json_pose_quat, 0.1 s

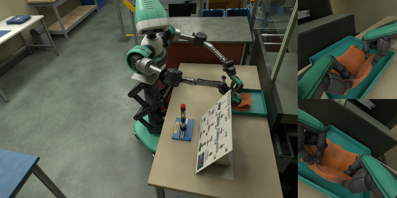R 660 -84 877, -2 15 -99, 98 19 1, 1, tips 15 34 126, 23 49 125, 8 50 126, -10 43 56, -22 41 51. L 644 19 879, -8 -43 -90, -97 22 -2, 0, tips 15 -37 124, 23 -51 126, 6 -53 125, -10 -43 56, -22 -42 51. Base. Camera 691 -1237 1922, -39 64 -66, 90 43 -12
{"right": {"position": [0.660, -0.084, 0.877], "rotation": [0.055, -0.633, -0.771, -0.052], "gripper": 0.001, "thumb": [0.015, 0.034, 0.126], "index": [0.023, 0.049, 0.125], "middle": [0.008, 0.050, 0.126], "ring": [-0.010, 0.043, 0.056], "little": [-0.022, 0.041, 0.051]}, "left": {"position": [0.644, 0.019, 0.879], "rotation": [0.169, 0.605, -0.764, 0.149], "gripper": 0.000, "thumb": [0.015, -0.037, 0.124], "index": [0.023, -0.051, 0.126], "middle": [0.006, -0.053, 0.125], "ring": [-0.010, -0.043, 0.056], "little": [-0.022, -0.042, 0.051]}, "base": [0.000, 0.000, 0.000]}

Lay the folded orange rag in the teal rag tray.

{"right": {"position": [0.661, -0.085, 0.875], "rotation": [0.055, -0.633, -0.771, -0.051], "gripper": 0.000, "thumb": [0.016, 0.044, 0.121], "index": [0.023, 0.051, 0.124], "middle": [0.006, 0.052, 0.124], "ring": [-0.010, 0.041, 0.059], "little": [-0.021, 0.041, 0.054]}, "left": {"position": [0.645, 0.020, 0.879], "rotation": [0.170, 0.605, -0.764, 0.149], "thumb": [0.015, -0.043, 0.122], "index": [0.023, -0.053, 0.125], "middle": [0.006, -0.056, 0.124], "ring": [-0.010, -0.042, 0.060], "little": [-0.021, -0.041, 0.053]}}
